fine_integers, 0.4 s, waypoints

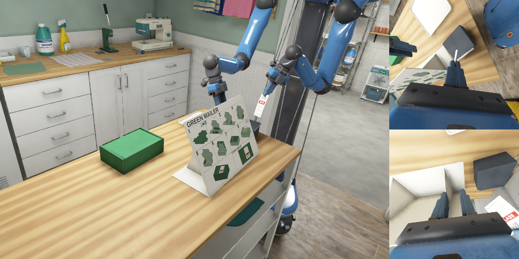R 588 -66 184, 0 44 -90, -100 -7 -3, 30. L 403 54 251, 26 -28 -92, -68 62 -38, 0. Base. Camera 1590 617 711, -67 -57 -48, -67 73 8
58762,-6630,18412,-20404,18840,4368,2989,40336,5447,25094,-11906,27098,-5517,26,0,0,0

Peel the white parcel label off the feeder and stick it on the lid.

58676,-6585,18479,-20403,18836,4353,2989,39422,3060,22470,-15222,21317,-9292,0,-5,-4,0
